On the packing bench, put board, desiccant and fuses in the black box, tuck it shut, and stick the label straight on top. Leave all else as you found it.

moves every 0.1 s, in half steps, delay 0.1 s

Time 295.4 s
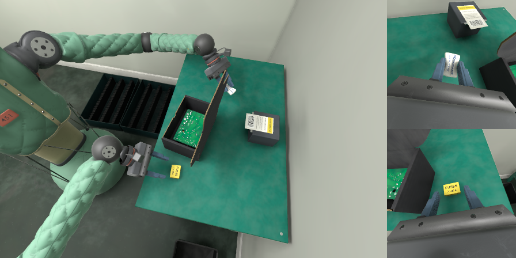C561 R476666300577562489487500401058e365660204 L543660390555562444429500430030e433680500

L423464466505506505500
L409460461505506505500
L409458459505506505500
R498498500 L418456455505508505500
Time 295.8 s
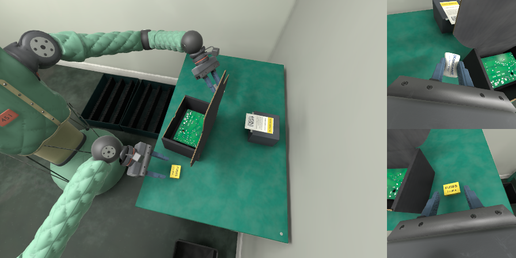C561 R476666300578562489487500401058e365660204 L525652382550566444426500433030e433676502

L429454448505508505500e534502460
L441470431505506505500
L450488413507506505500
L457502409507508505500
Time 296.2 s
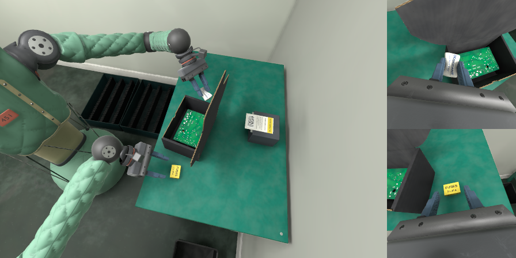C561 R476666300577562489487500401058e365660204 L512646367545570445423500436030e442677491

L461508417505508505500
L467522436503506503500
L478536458
L487548478500502502500
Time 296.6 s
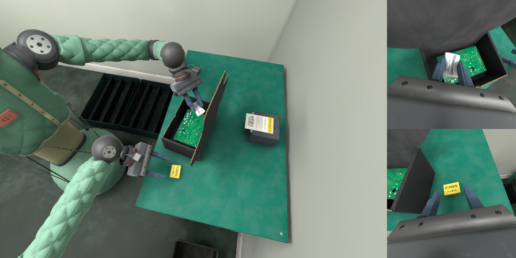C561 R476667300577562489487500401058e365660204 L506650354542573446420500440030e446679482

L494554493
L498548498
L498534500
L498520500
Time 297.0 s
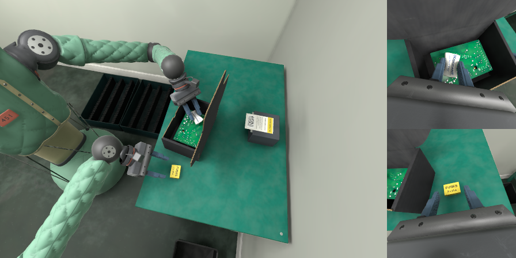C561 R476666300577562489487500401058e365660204 L505661352540573445420500440030e444684482

L498510500500500500522
L498504498
hold
hold
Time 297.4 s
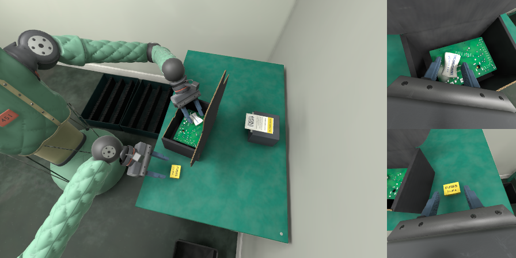C561 R476666300577562489487500401058e365660204 L506664352540573445420500440052e443685483

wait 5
L498496498
hold
hold
hold
R504506499 L498482498
R512516499 L498464498
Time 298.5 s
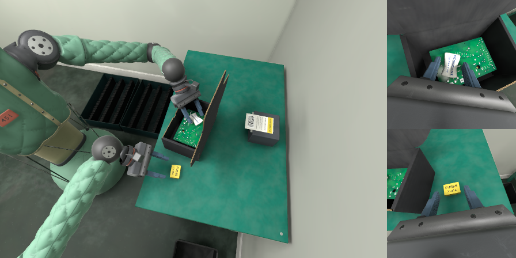C561 R476667300577562489487500401058e365660204 L506663352540573445420499440052e443685483

R524530499e506514509 L498440500
R531536499502500502500 L498420502502502500500e528478471
R528534498 L502412508504510499500
R518528498500500500497 L505412515508518500497
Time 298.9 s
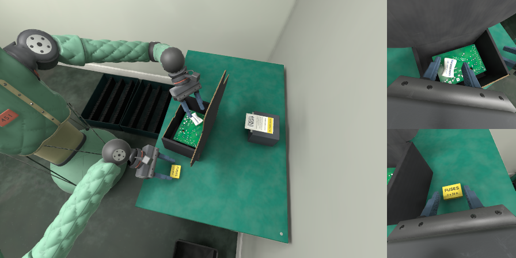C561 R482674300577563490487500401058e366662206 L506650353540574445419500441052e447681480

R510518500500500498496 L509414523510526500500
R504510499 L512414526513532501500
R502502498500500500497 L514418528513534501497
R500498498 L518424527513534501500
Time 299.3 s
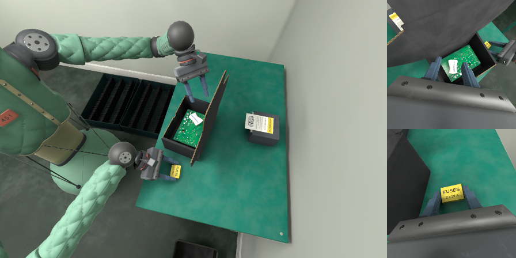C561 R485678300577563490487500401051e367665207 L509633358528579445409504459046e453671477

R498498500500500500497 L525436529513534501497
L531442530513536501500e527450473
L537452527513534501497e521428493
L543458529515534501500e517416502
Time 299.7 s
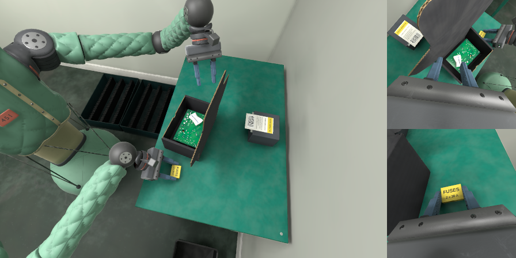C561 R485678300577563490487500401050e367665207 L515620364513584447401505485040e459660473

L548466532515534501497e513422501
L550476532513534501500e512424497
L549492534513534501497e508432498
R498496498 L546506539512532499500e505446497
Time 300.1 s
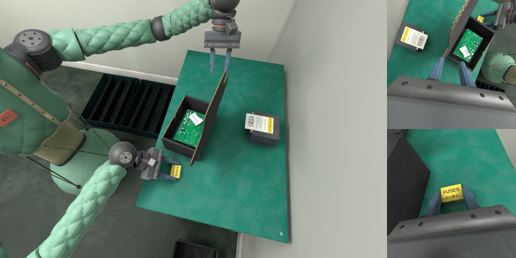C561 R485678300577563490487500401049e367665207 L526615371499589454401504511034e461641474

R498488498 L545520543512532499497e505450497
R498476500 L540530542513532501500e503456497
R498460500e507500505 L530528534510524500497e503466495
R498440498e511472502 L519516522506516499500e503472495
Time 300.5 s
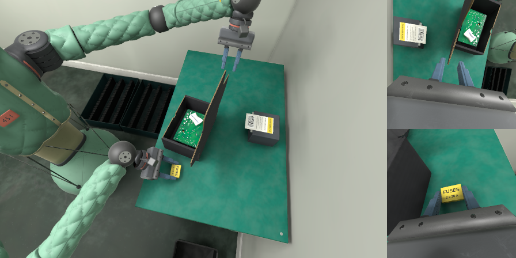C561 R485675300577563490487500401050e367664207 L536620380488592464406501534028e461630476

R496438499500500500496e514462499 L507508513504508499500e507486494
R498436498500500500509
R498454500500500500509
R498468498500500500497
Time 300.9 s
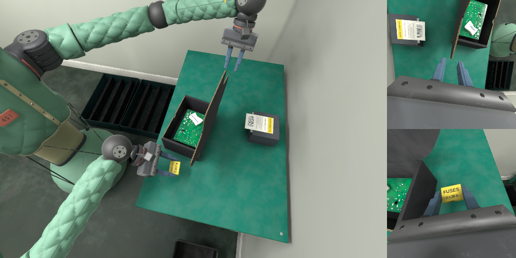C561 R485663300577563490487500401049e369657206 L538622382486593466408500539028e461625477

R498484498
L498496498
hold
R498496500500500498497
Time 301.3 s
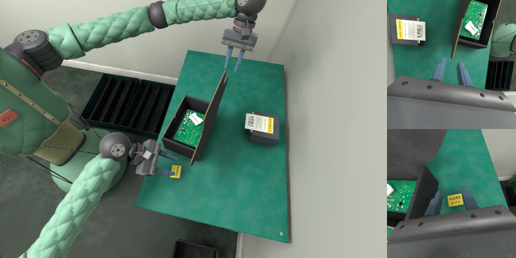C561 R485661299577563490487500401046e370655206 L538622382486593467408500539028e461625477

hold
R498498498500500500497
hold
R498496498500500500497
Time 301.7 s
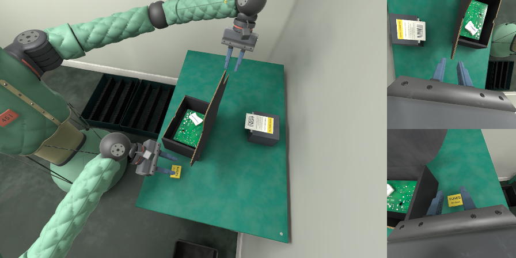C561 R485661299577563490487500401040e370655206 L538622382486593466408500539028e461625477

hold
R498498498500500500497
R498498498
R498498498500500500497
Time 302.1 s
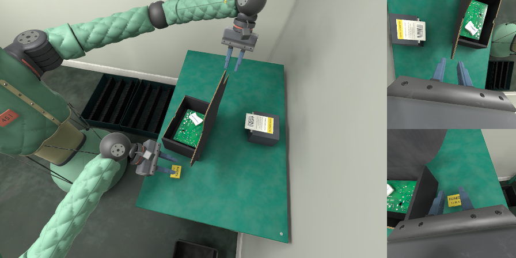C561 R485661299577563490487500401034e370655206 L538622382486593466408500539028e461625477

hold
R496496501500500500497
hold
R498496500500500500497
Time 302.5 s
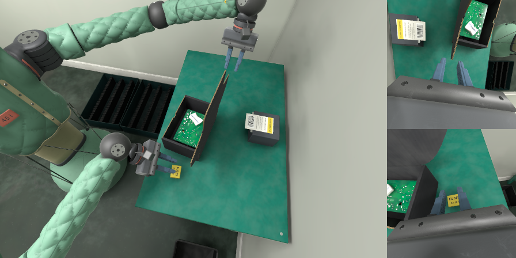C561 R485661299577563490487500401028e370655206 L538622382486593466408500539028e461625477

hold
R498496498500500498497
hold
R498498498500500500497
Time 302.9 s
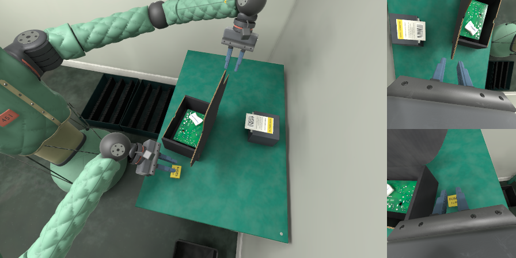C561 R485661299577563489487500401022e370655206 L538622382486593466408500539028e461625477

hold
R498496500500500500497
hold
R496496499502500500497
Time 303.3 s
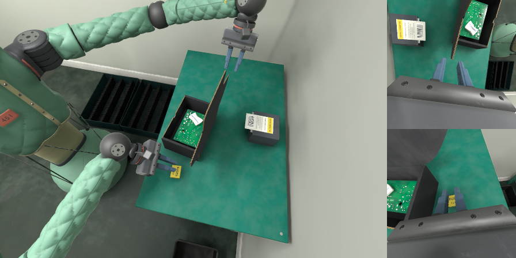C561 R485661300577563490487500401016e370655207 L538622382486593466408500539028e461625477

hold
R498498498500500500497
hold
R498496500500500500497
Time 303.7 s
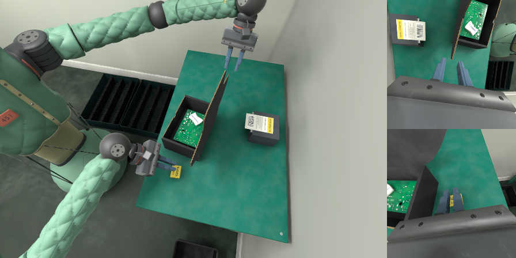C561 R485661299577563490487500401010e370655206 L538622382486593466408500539028e461625477

hold
R498496498500500500540
R498502498500500500540
R498512498500500498540
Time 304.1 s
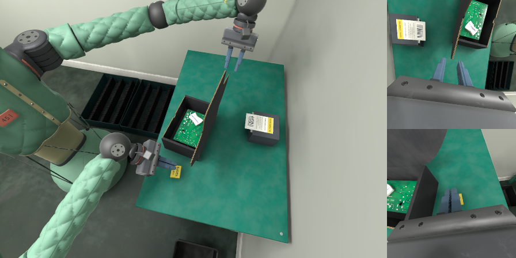C561 R485661299577563490487500401014e370655206 L538622382486593466408500539028e461625477

R498524500500500498531
R498534500
R498542500
R500544498500502500500
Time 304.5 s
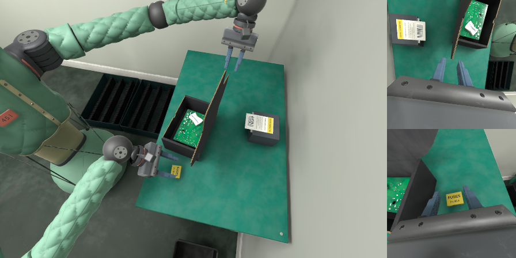C561 R485667299577563490487500401056e369658207 L538622382486593466408500539028e461625477

R500542498
R498538498e497522505
R498526498e496514501
R498516498
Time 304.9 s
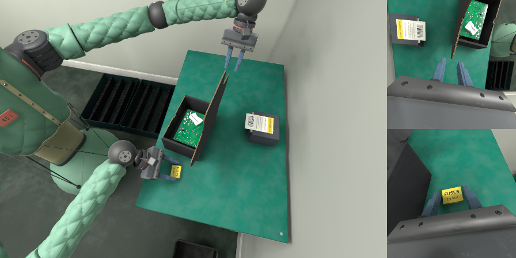C561 R485677299577563489486500401056e367664207 L538622382486593467408500539028e461626477

R498508500
hold
hold
R498496498500500500497
R498496498500500500496
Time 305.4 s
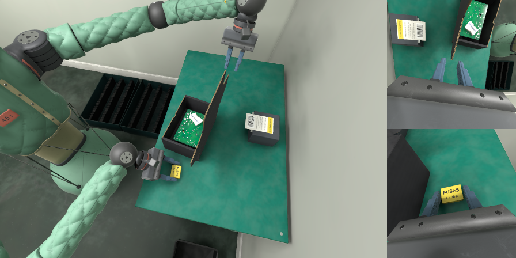C561 R485678299577563489486500401056e367665207 L538622382486593466408500539028e461625477

hold
R496498501500500500497
hold
hold
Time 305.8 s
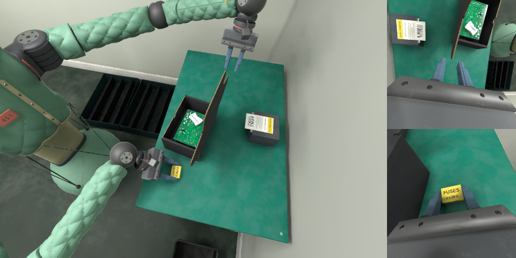C561 R485678299577563489486500401049e367665207 L538622382486593466408500539028e461625477

R498496498
R498492498
R498484498
R498470500
R498458500
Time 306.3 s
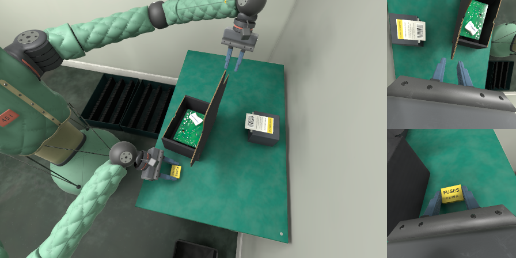C561 R485676299577563489486500401049e368663207 L538622382486593466408500539028e461625477

R498444500
R498440498
R498450498
R498466498e509484502
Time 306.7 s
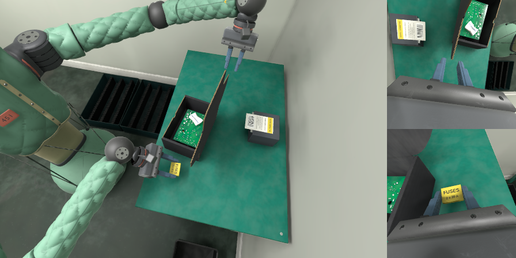C561 R485666299577563489486500401049e370658207 L538622382486593466408500539028e461625477

R498480498e504488499
Re502500502
hold
hold
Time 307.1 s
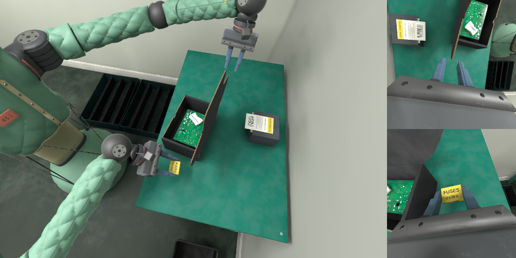C561 R485662299577563489486500401049e370656207 L538622382486593466408500539028e461625477

R505468511500496500500
R510438526501492504500
R503422549500488508500
R495430567500484510500
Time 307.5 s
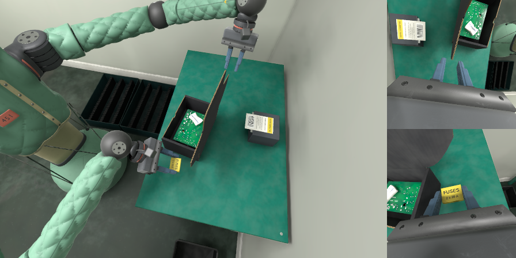C561 R487656302577564491489500401049e373653208 L538622382486593467408500539028e461625477

R506448581500480510500e553464545
R523472585500482510500
R537490592500482510500
R541506591500484508500
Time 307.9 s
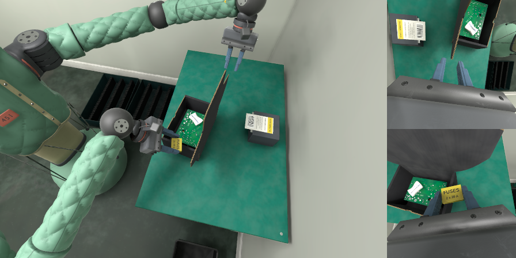C561 R489646318572570501502499400049e383644217 L538622382486593466408500539028e461625477

R535520574501488506500
R524532552501490504500
R512548528
R502558510
